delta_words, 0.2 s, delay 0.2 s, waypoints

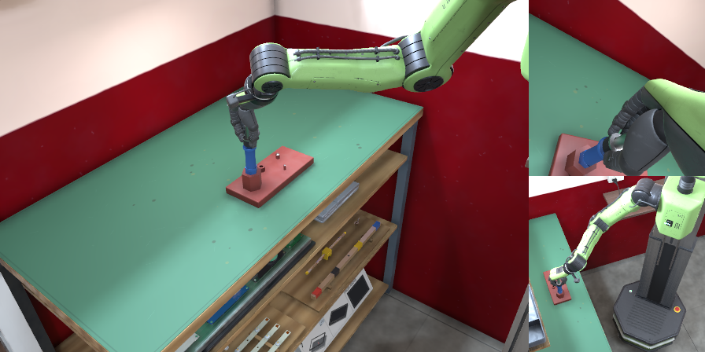R -62 533 889, 6 100 4, -51 0 86, 18, tips 14 29 124, 21 62 126, 4 62 125, -13 57 122. Base. Camera 680, -3 58 81, 100 5 0

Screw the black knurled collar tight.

R tipnear 1 cw 3 tipleft 2 open 7t500495500i500504500m500504500r500504500 B500500500
